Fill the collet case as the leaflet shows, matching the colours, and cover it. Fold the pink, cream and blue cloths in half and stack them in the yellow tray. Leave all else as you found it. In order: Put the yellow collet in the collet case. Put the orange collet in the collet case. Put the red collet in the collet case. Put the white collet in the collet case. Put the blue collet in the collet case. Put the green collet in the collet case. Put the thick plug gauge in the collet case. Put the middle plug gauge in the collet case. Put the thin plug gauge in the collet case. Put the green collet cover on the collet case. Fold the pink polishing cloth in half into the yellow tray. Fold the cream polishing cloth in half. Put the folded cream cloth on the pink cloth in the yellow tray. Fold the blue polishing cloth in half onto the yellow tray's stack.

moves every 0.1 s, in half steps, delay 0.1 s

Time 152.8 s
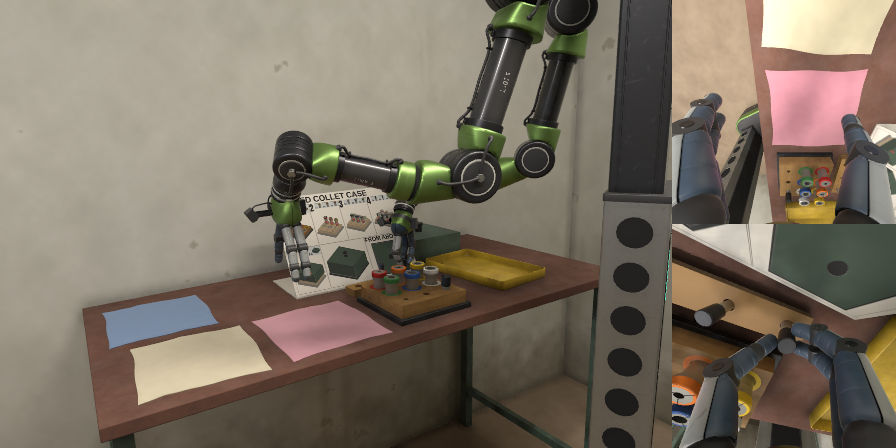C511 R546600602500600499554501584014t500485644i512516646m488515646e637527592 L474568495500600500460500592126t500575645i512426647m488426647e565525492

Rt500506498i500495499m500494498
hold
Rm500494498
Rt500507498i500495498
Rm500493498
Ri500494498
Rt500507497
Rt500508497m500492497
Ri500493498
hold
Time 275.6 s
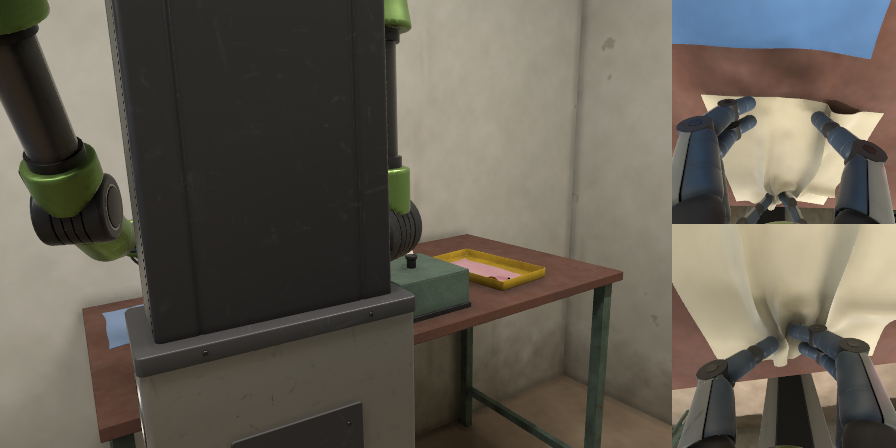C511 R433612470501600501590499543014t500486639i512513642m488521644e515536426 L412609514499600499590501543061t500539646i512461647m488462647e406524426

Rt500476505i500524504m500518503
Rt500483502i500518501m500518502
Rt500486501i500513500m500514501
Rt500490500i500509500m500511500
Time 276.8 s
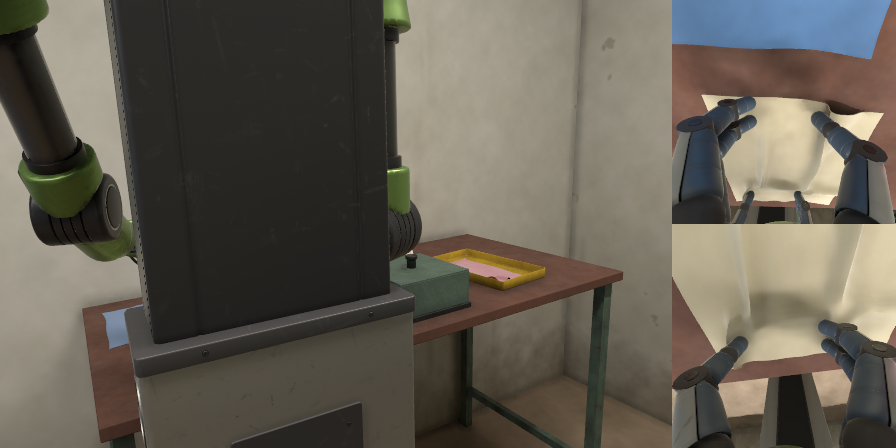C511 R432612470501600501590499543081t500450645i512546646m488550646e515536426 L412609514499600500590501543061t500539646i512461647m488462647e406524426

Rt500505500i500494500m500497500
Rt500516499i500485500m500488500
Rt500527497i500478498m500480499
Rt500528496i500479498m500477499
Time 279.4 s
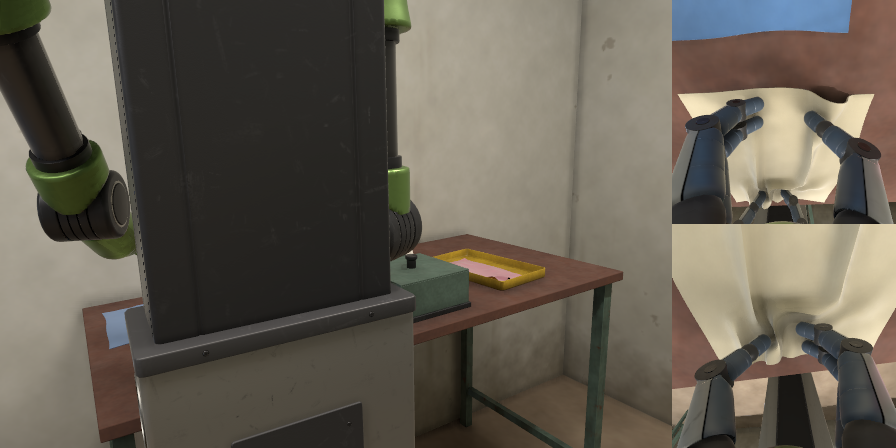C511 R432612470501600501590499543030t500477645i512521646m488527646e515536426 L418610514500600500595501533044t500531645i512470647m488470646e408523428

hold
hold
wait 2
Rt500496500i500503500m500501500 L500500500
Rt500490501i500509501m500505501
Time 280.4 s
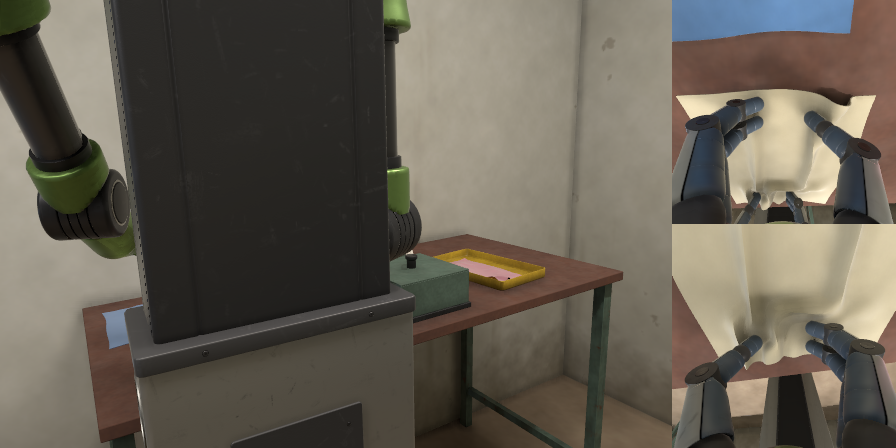C511 R432612470501600501590499543050t500466645i512533646m488533646e515536426 L418611514500600499595500532044t500531645i512470647m488469646e408522429

Rt500491500i500507500m500507500
R501502498t500493500m500506500 L501502498
Ri500499500m500506500
Rt500501500m500500501 L501500498
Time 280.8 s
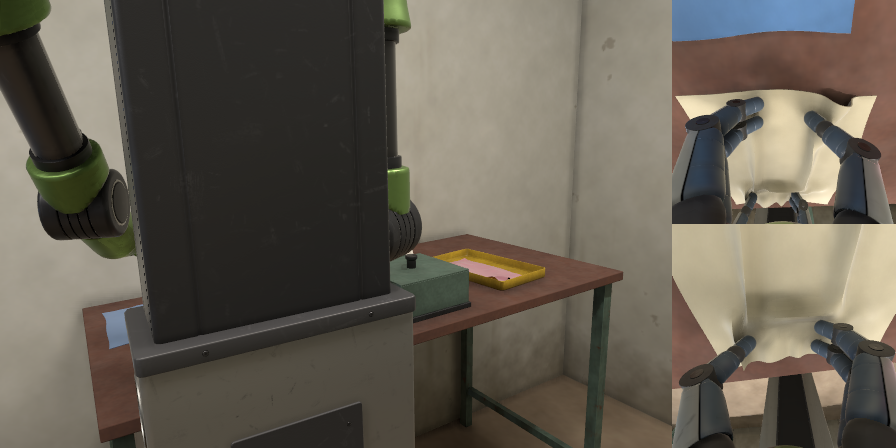C511 R432612470501600500590499543063t500459645i512541646m488538646e515536426 L418611514500600499595500532044t500531645i512470647m488469646e408522429

Rt500505500i500497500m500497500
Rm500496500 L499500498
hold
Rt500504500i500498500m500496500
L499500498
Rm500496500
hold
Li500499500
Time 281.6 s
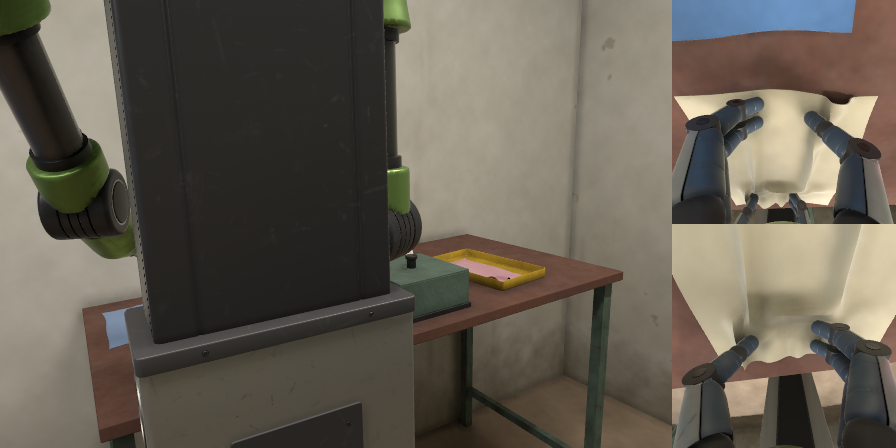C511 R432612470501600501590499543057t500463645i512537646m488536647e515536426 L418612514500600499595500532045t500531645i512470646m488469646e408522429

Rt500502500
Rt500501500
Rm500498500
L501500498
Li500498500
Ri500501500
R501504498 L499502498
Rt500503500i500499500m500497500
Ri500498500m500496500
R501502498t500504500 Li500499500
Lt500497500i500502500m500502500
hold
Ri500498500m500495500
R502504499t500503500 L499500498i500502500m500502500
Lt500497500m500502500
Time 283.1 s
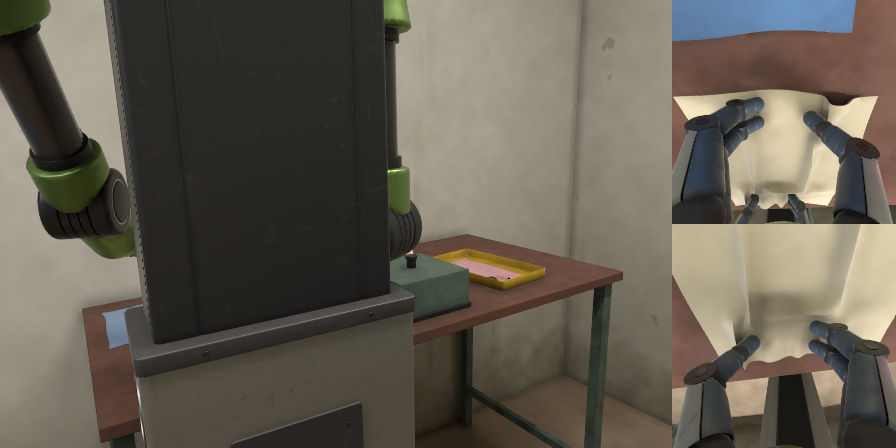C511 R432612470501600501590499543053t500465645i512535647m488535647e515536426 L418612514500600500595500533043t500530645i512470646m488471646e408522429

Rt500504500 Li500503500
R501502498 Lm500502500
Ri500499500 L501502498t500497500i500503500m500502500
Rm500495500 Li500503500
Rt500504499i500498499 Lm500502500
L499502498
Ri500498500m500496499 Lt500497500i500504500
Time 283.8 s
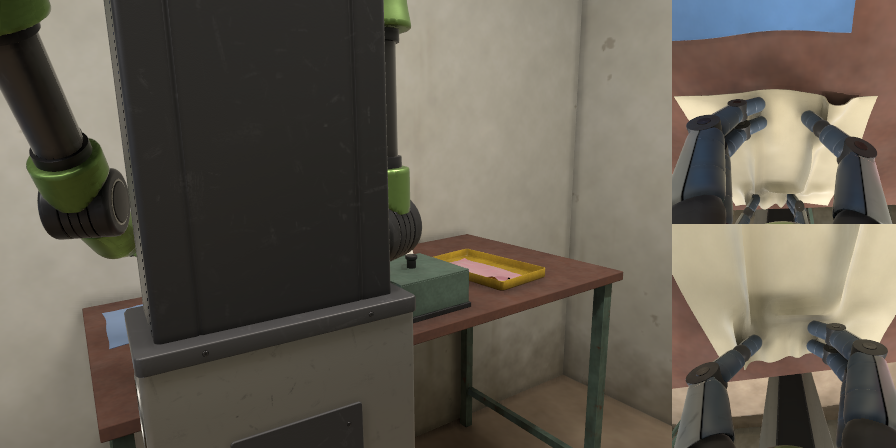C511 R432612470501600501590499543048t500468645i512533646m488533647e515536426 L418612514500600500595500533038t500528645i512471646m488474646e408522429

Rt500502500m500495499 Lm500501500
hold
R499502498t500502500i500499500 Lt500497499i500504499m500501500
Rt500502500i500498500m500497500 Lt500497499i500505499m500502500
Rt500505500i500496500m500496500 Lt500494498i500506499m500503499
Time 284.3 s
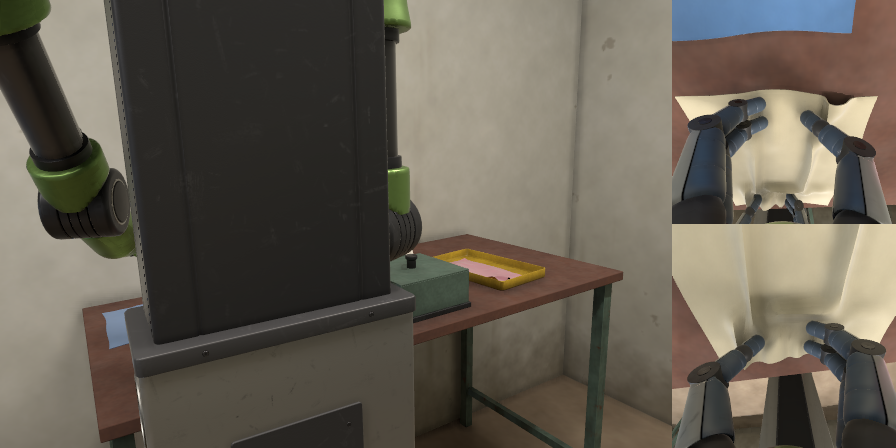C511 R432612470501600501590499543044t500470645i512532646m488529646e515536426 L418612514500600500595500533036t500527645i512472647m488475646e408522429

Rt500505499i500495499m500495499 Li500506499m500504499
R502504499t500506499 L501500498t500495499i500506499
Rt500506499i500496500m500495500 Li500506500
R502502499i500497500m500496500 Lt500497500i500506500m500502500
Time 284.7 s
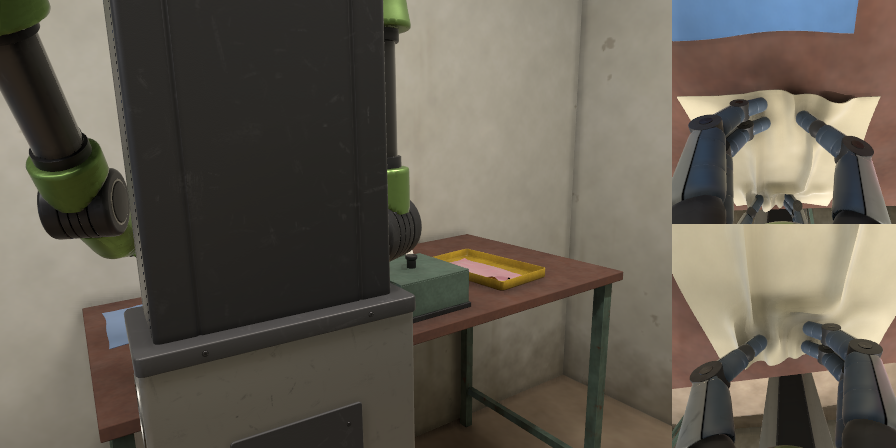C511 R432612470501600501590499543037t500473644i512528646m488526645e515536426 L418612514499600499595501533028t500521644i512475646m488478645e408522429

L502500499m500502500
Rt500504500i500497500m500495500 Lt500498500i500506499m500503500
Rt500504500i500497500 L502502499t500498500i500506499
Ri500497500 Lt500498500m500502500
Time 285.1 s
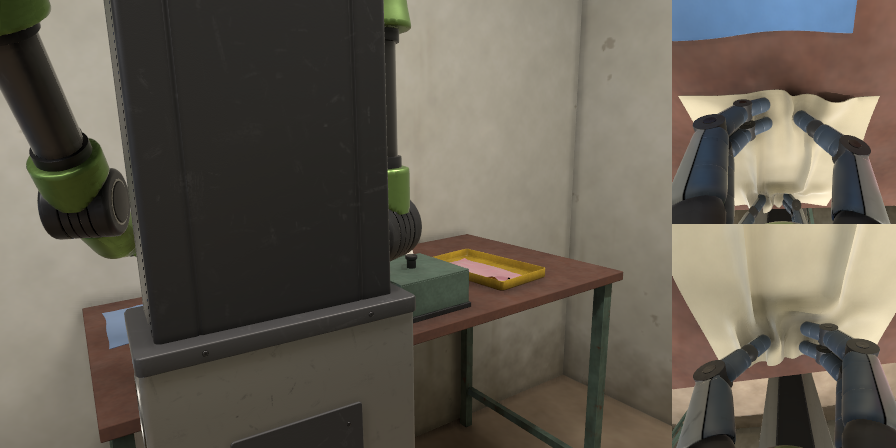C511 R432612470501600501590499543031t500477644i512526646m488524646e515536426 L418612514499600499595501533023t500519644i512477646m488480645e408522429

Rt500503499i500497499m500494499 Lt500497500i500505499m500502500
Rt500503499i500497499 Li500506499m500502500
Rm500494499 Lm500502500
Ri500498500 Lt500497499
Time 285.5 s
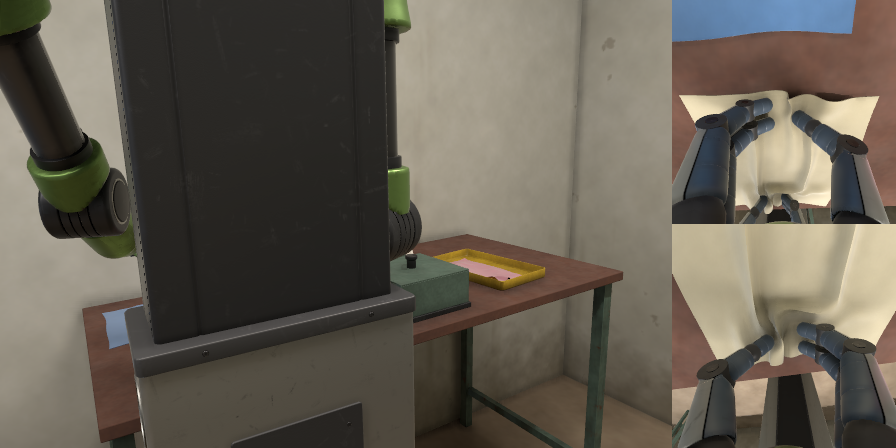C511 R432612470501600501590499543024t500481643i512522645m488523646e515536426 L418612514500600500595501533019t500517644i512480646m488483645e408522429

Rt500501500m500494499 Li500505499m500502499
Lm500502500
Rt500501500
Ri500499500m500494499
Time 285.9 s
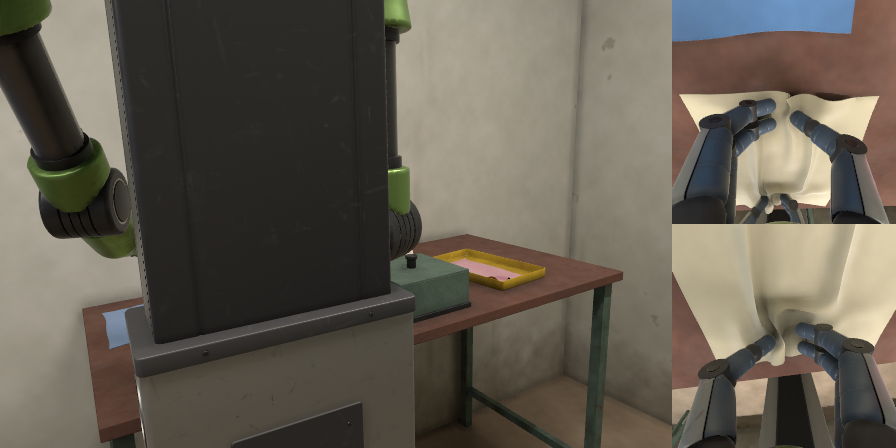C511 R433612470501600501590499543022t500482643i512520645m488522646e515536426 L418612514500600500595500532014t500515643i512483645m488485645e408522429

Rt500501500 L499500496t500498500i500502500
Lm500501500
Rt500501500i500499500m500494499 Li500502500
Lt500498500i500502500m500501500
R499502498t500501500i500499500 Lm500501500
Rt500501500i500499500 Lm500501500
Lt500499500i500502500m500502500
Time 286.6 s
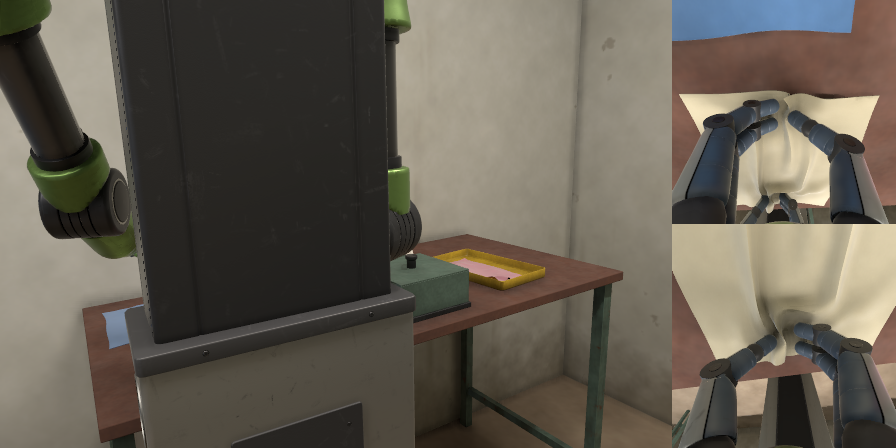C511 R432612470501600501590499543018t500484643i512519645m488519645e515536426 L418612514500600499595500532009t500513643i512487645m488487645e408522429

Rt500501500m500495500 Lt500499500
Ri500499500 Lt500498500
Li500502500m500501500
Rt500501500 Lm500501500
Ri500499500m500495499 Lt500499500m500502500
Rt500501500 Lt500499500
Rt500502500i500498500m500493499 Lt500498500i500503499m500502499
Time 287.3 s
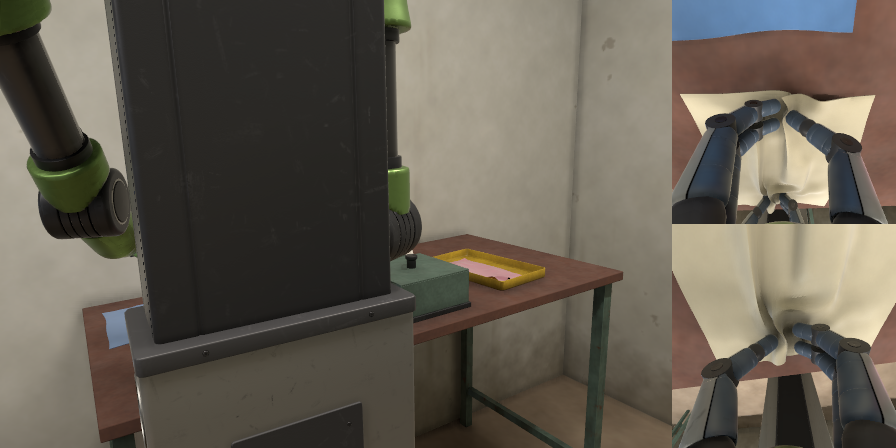C511 R433612470501600501590499543016t500485643i512517645m488519646e515536426 L418612514500600499595501533005t500510643i512488645m488489645e408522429

Rt500503500i500498500 Lt500497499i500504499m500502499
R499502496i500498500 Lm500502499
Rt500502499i500498500m500492498
R499500496t500502499i500498500m500492498 L499500498t500499500
Ri500498500 Li500502500m500501500
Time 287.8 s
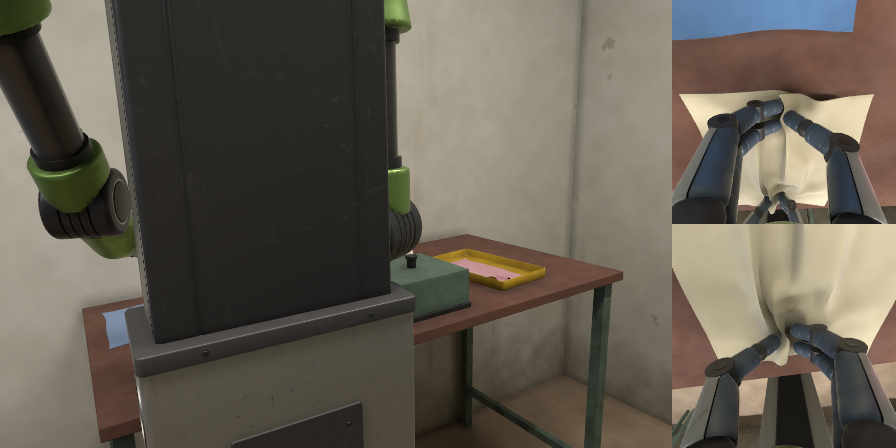C511 R433612470501600501590499543011t500488643i512515645m488517646e515536426 L418612514500600499595501532000t500508642i512490645m488491644e408522429

R499500498t500502500i500498500m500495499 L499502498
R499502498 Lt500499500i500502500m500502500
Rt500502500m500497500 L502500499t500498500i500502500
R500504500i500498500m500496500
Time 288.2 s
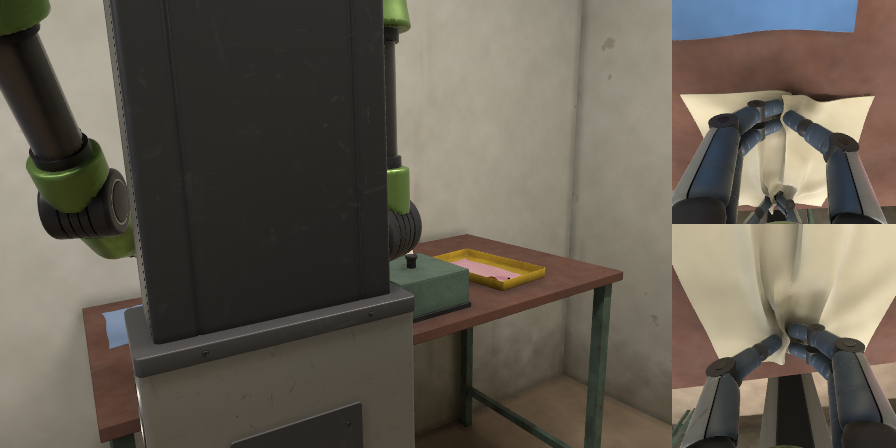C511 R432612470501600501590499543006t500489643i512513645m488512645e515536426 L418612514500600499595500533000t500508643i512491645m488492645e408522429

Rt500502500 Li500503500
Lt500498499i500504499m500502499
R499502498t500503499i500498499m500495499
hold
Rt500503499
Ri500499500 Lm500502500
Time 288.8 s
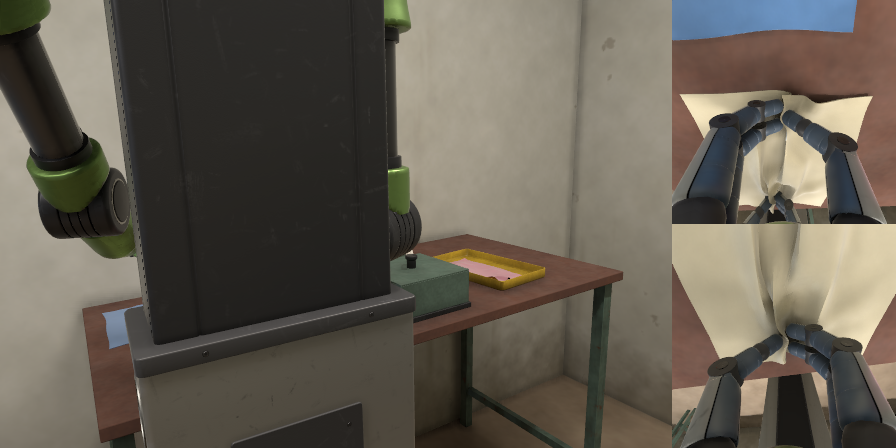C511 R432612470501600501590499543003t500491643i512511644m488511645e515536426 L418612514500600499595501533000t500507643i512491645m488493645e408522429

L499500498
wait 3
Rt500505498i500497499m500493498 Lt500495498i500506498m500504498
Rt500513494i500491497m500486495 Lt500487494i500512495m500510495
Rt500520489i500485494m500480492 Lt500481489i500517492m500515492
Ri500486494 Lt500481489i500516492m500516492
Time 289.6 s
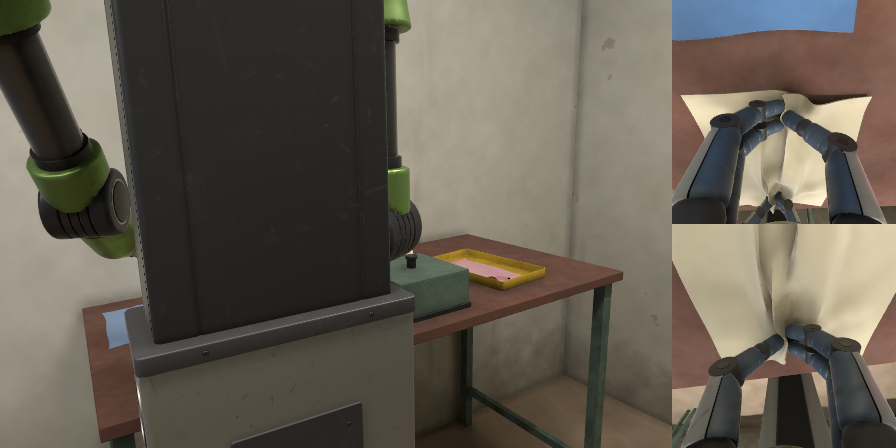C511 R432612470501600501590499543001t500492643i512509644m488511645e515536426 L418612514500600499595500533000t500506642i512493645m488494645e408522429

Rt500519489i500486494m500481491 Li500516492
Rm500481491
hold
hold
R499500498 L500496500
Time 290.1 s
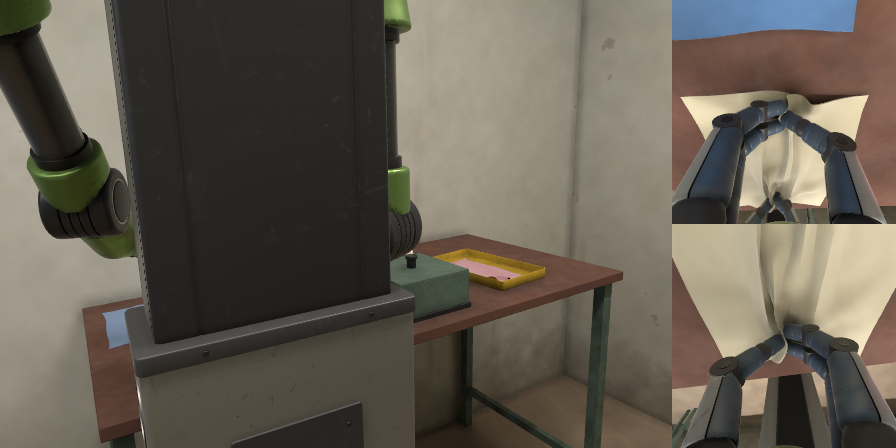C511 R432612470501600501590499543000t500493643i512508644m488509645e515536426 L418612514500600499595500532000t500505642i512494644m488495644e408522429

R499496498 L499492498
R499490498 L499488498
R501486498t500520489 L501484498
R501480498 L501480498
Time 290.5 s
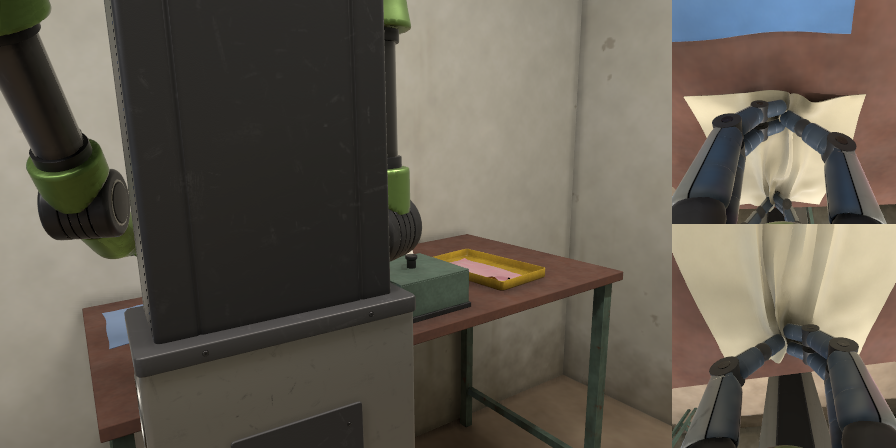C511 R432611470501600500590499543000t500493643i512508644m488509645e515536426 L418611514500600499595500533000t500505642i512494644m488495644e408522429

R501476498 L501476498
R501474498 L501474498
R499470498 L499470498
R501468498 L499466498
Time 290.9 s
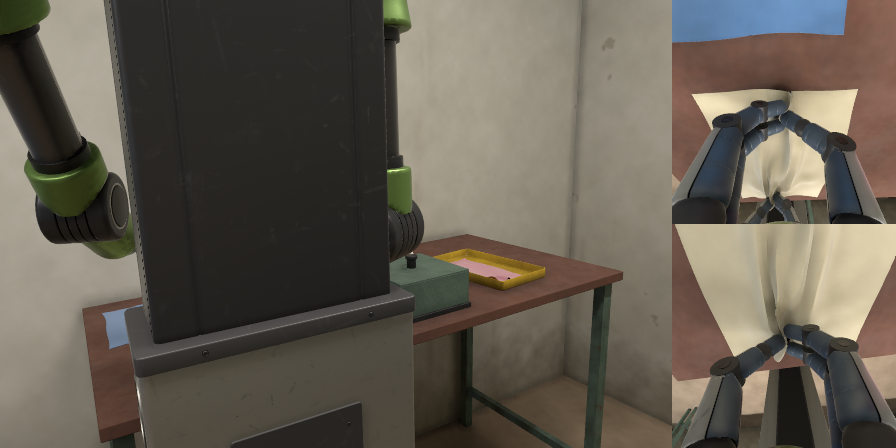C511 R432607470501600501590499543000t500493642i512508644m488508645e516536425 L418607514500600500595500533000t500505642i512494644m488495644e408523427

R499464498 L499464498
R499462498 L499462498
R499458498 L501458498
R501456498 L501454498
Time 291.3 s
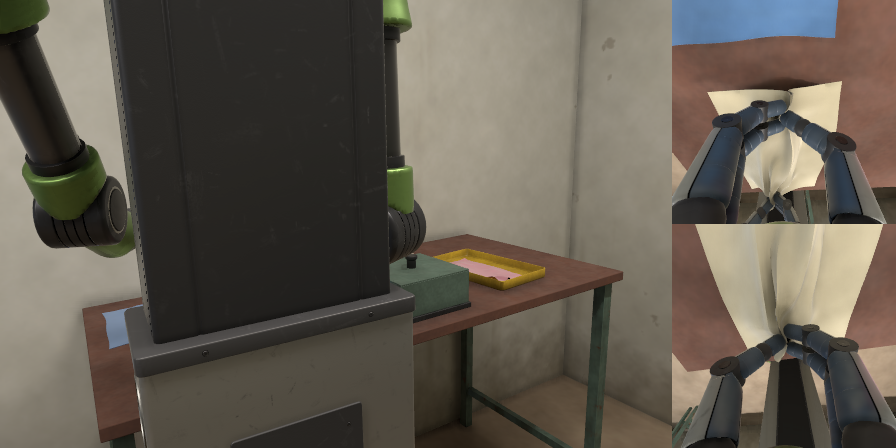C511 R432602470501600501590499543000t500493642i512508644m488508645e516536425 L418602514500600500595500533000t500505642i512494644m488495644e408525425

R501452498i500486493 L501452498
R502450499 L499450498
R500448500 L498448499500498500500
R500446500 L495446497
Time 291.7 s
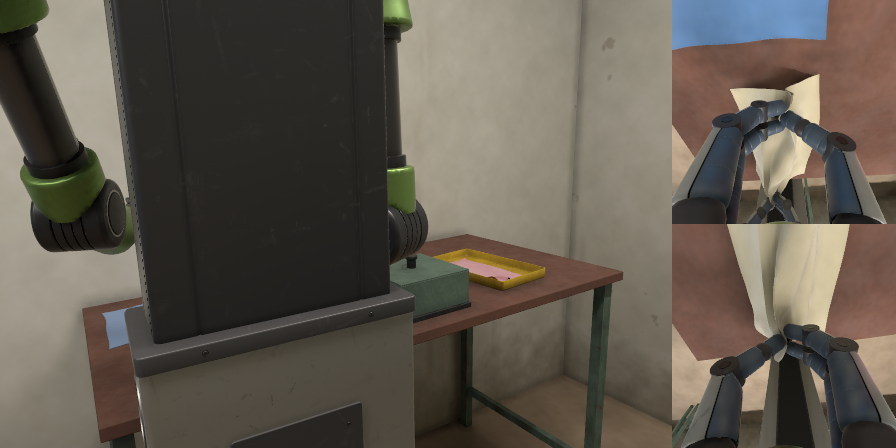C511 R433594470501600501590499543000t500493642i512508644m488508645e517536425 L418594514500600500595500532000t500505642i512494644m488495644e409526423

R499444498 L494444495501496502500
R499444498 L493444496501496502500
R499444498 L491442497500494500500
R501444498 L489442497500494500500
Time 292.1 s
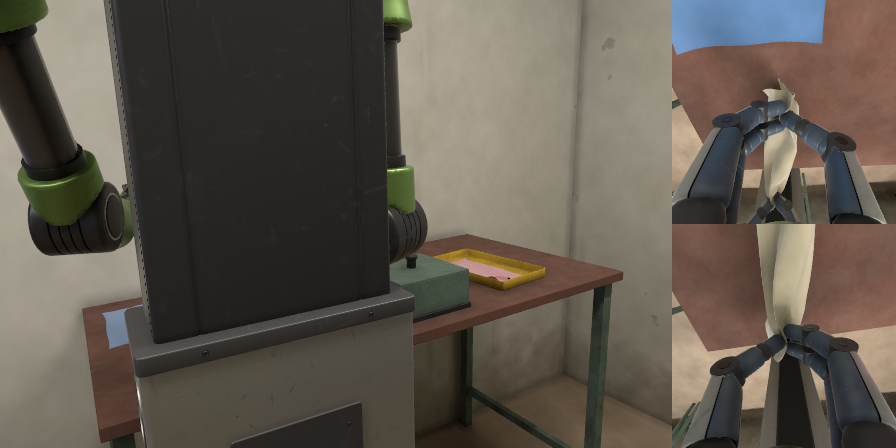C511 R432585470501600501590499543000t500493642i512508644m488508645e517536425 L417585514499600500594501534000t500505642i512494644m488495644e409526421

R501444498500498500500 L489442497500494500500
R499442498 L488442495500492500500
R499440498 L486440496500492500500
R501434498 L486434496500492500500
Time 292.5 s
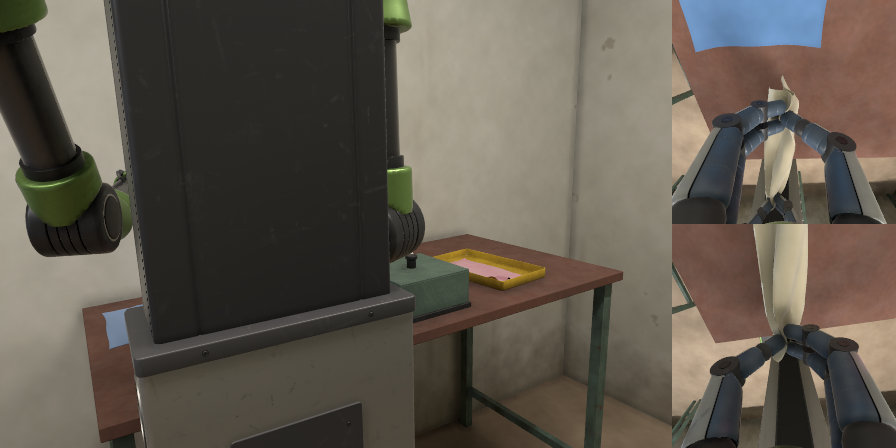C511 R432576470501600501590499543000t500493642i512508644m488508645e516536425 L415576514499600500592501538000t500505642i512494644m488495644e408527421

R501428498 L486428496500492500500
R501424498 L488424495
R499422498 L490422495501494502500
R499424498499498498500 L491424497501494502500
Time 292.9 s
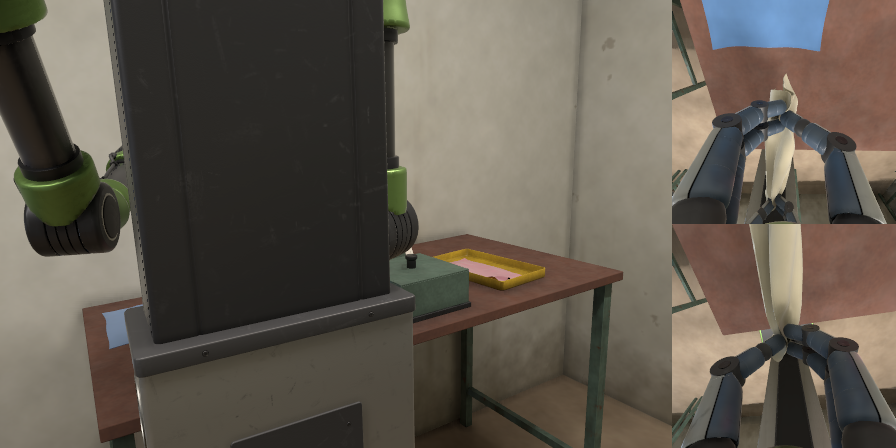C511 R432565470500600501590499544000t500493642i512508644m488508645e514536427 L413565513499600500591500542000t500505642i512494644m488495644e407526421

R499428498 L493428496
R501434498 L493434498498496501500
R501440498 L495440497
R501448498500500500500 L497448497
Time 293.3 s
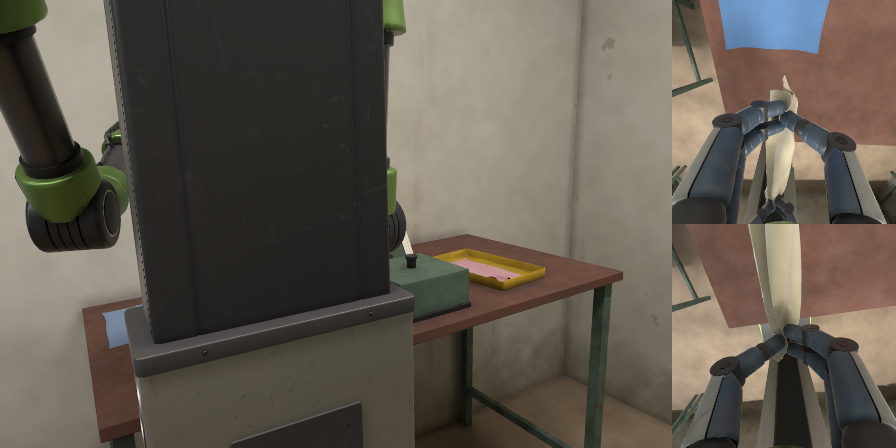C511 R432554470501600501590499544000t500493642i512508644m488508645e510536430 L411553513499600500590501544000t500505642i512494644m488495644e407525423

R501458498 L499458496
L499472498
R499486498 L501484498
hold
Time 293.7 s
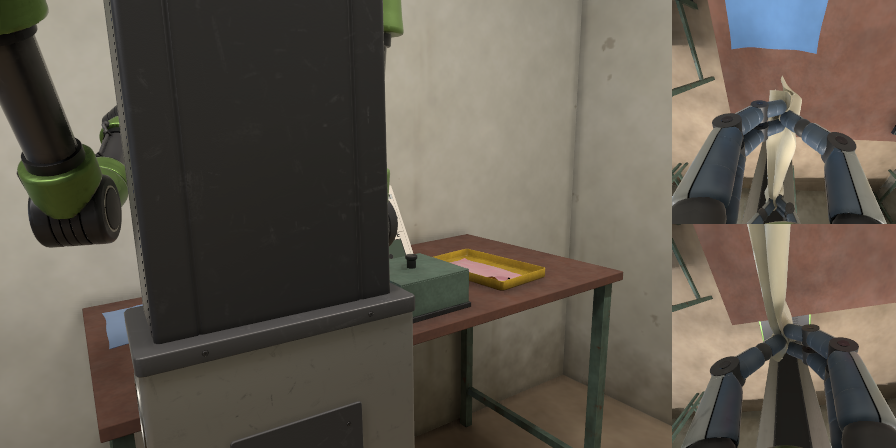C511 R432547470501600501590499544000t500493642i512508644m488508645e507536432 L411547513499600500590501544000t500505642i512494644m488495644e406524425

hold
hold
hold
hold
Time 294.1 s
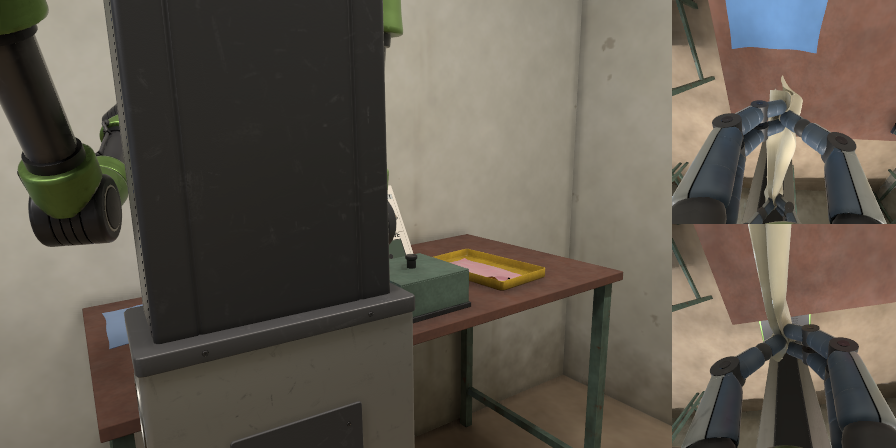C511 R432547470501600500590499544000t500493642i512508644m488508645e506536433 L411547513499600500590501544000t500505642i512494644m488495644e406524426

hold
hold
hold
hold
R512506499 L511508501
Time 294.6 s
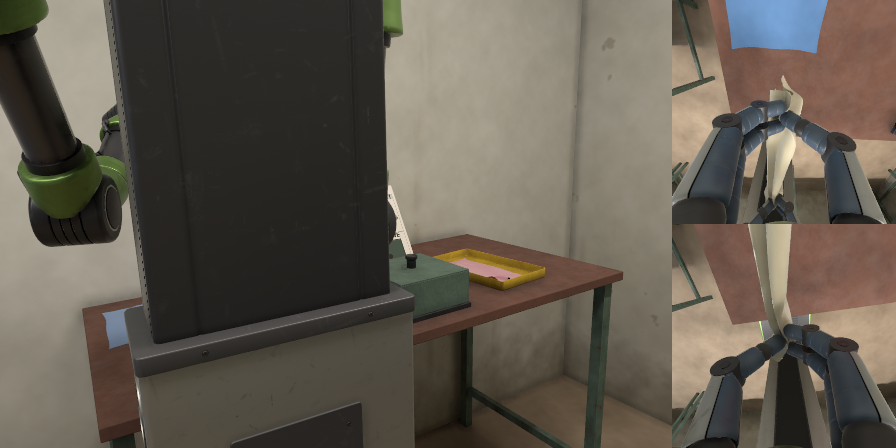C511 R432547470501600500590499544000t500493642i512508644m488508645e506536433 L411547513499600500590501544000t500505642i512494644m488495644e406524426

R524514503 L522518504
R541530511 L541532513
R554542522 L556542521
R569556530 L569554530
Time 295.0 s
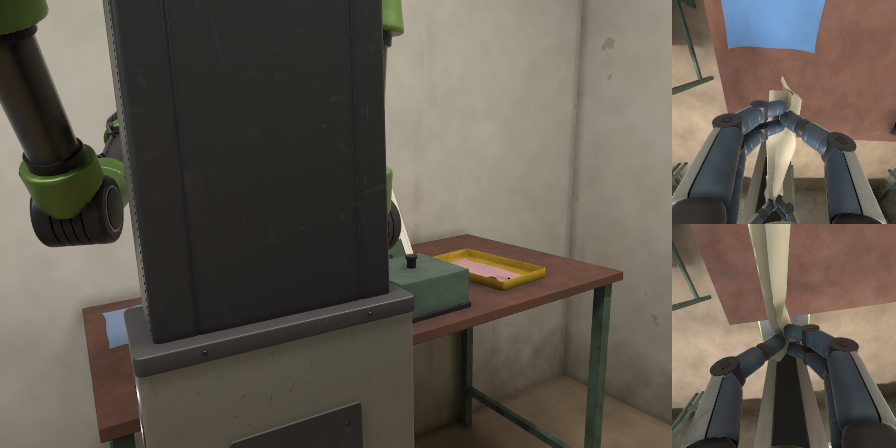C511 R435549471501600500590499544000t500493642i512508644m488508645e509536431 L414549514499600500590501544000t500505642i512494644m488495644e407524426

R577564536 L577564536
R582570536 L580570537
R582572538 L582572538
R580572537 L579570535
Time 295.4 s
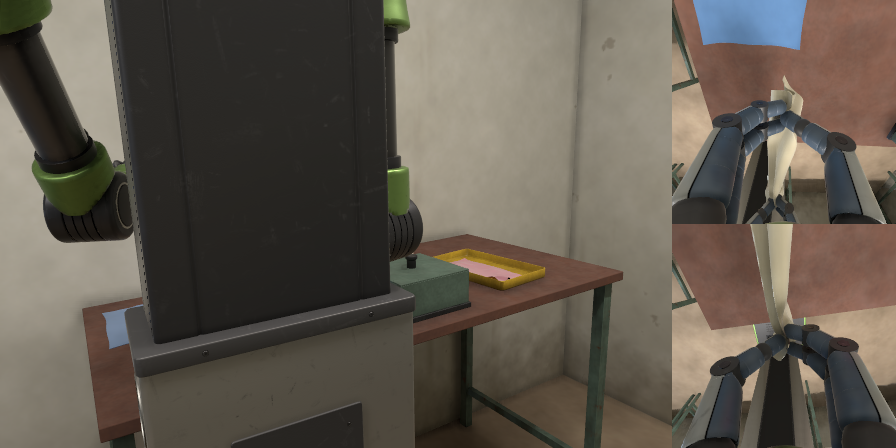C511 R447559476501600500590499544000t500493642i512508644m488508645e515536424 L425559519499600499590502544000t500505642i512494644m488495644e412523428

R575570534 L577570534
R567566528 L567566528
R557562525 L557560525
R545552518 L543552519
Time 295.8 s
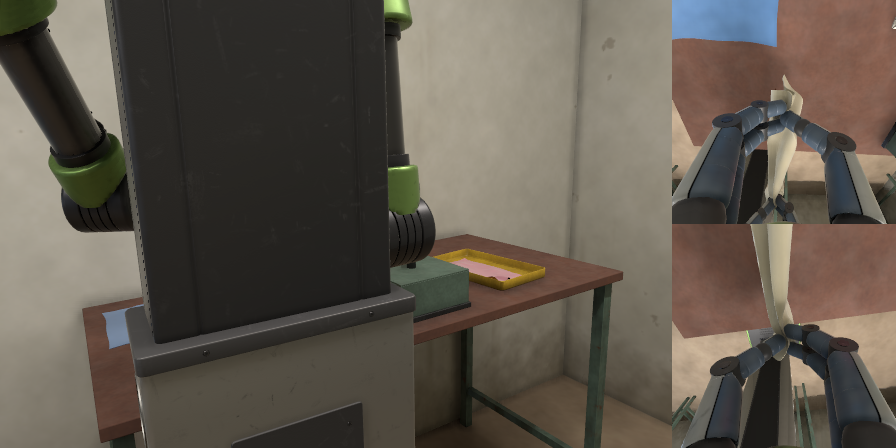C511 R459571482501600500590499544000t500493642i512508644m488508645e518535418 L438571525498600499590502544000t500505642i512494644m488495644e416520432

R531544512 L531542514
R516536504 L516534506
R503530497 L502528499
R489524491 L487524491502500499500
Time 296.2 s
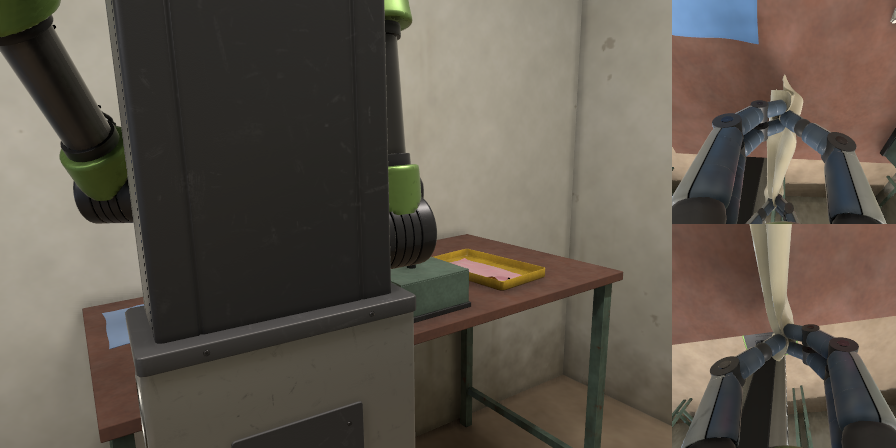C511 R465579485501600500590499544000t500493642i512508644m488508645e518535416 L444579528498600499590502544000t500505642i512494644m488495644e419518435

R478522488 L477522486
R470522482 L470522482
R463522482 L463522480
R460522478 L460524476
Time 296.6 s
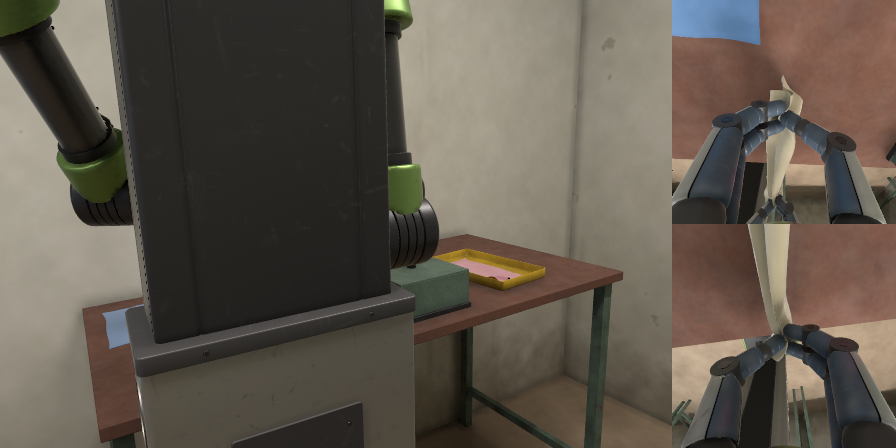C511 R463583484501600500590499544000t500493642i512508644m488508645e518535416 L441583527499600500590501544000t500505642i512494644m488495644e418519433

R458524477 L458524477
R455526476 L456526478
R455528476 L455528476
R455530476 L455530476
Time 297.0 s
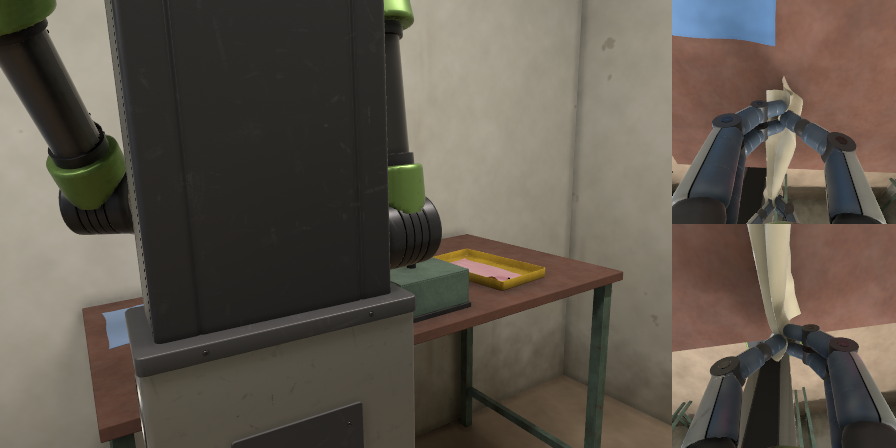C511 R456587481501600500590499544000t500494642i512508644m488508645e519535417 L435587524499600500590501544000t500505642i512494644m488495644e415522430

R455532476m500482492 L455532476
R455534476 L455534476
R455534476 L455534476
R455536476i500486494 L457536475
